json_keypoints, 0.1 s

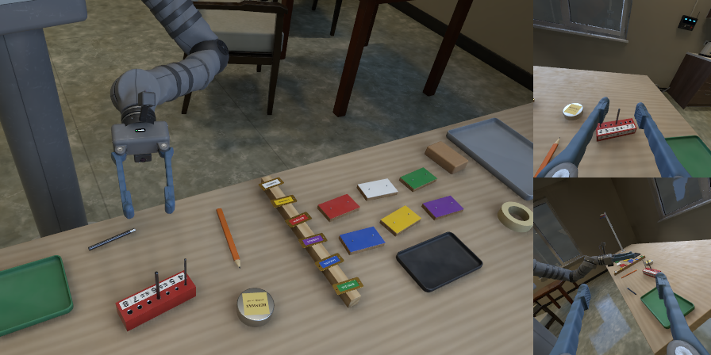R 394 -311 995, 44 89 -7, 85 -44 -28, 124. L 615 35 937, 89 -36 -29, -38 -93 0, 50. Camera 1124 -188 1501, -54 52 -66, 61 78 11
{"right": {"points": [341.2, -418.6, 1003.1, 332.8, -279.5, 1015.2, 455.3, -343.0, 974.2]}, "left": {"points": [508.6, 78.0, 972.1, 601.7, 2.2, 937.3, 628.2, 67.1, 937.0]}}

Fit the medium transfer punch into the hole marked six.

{"done": true}
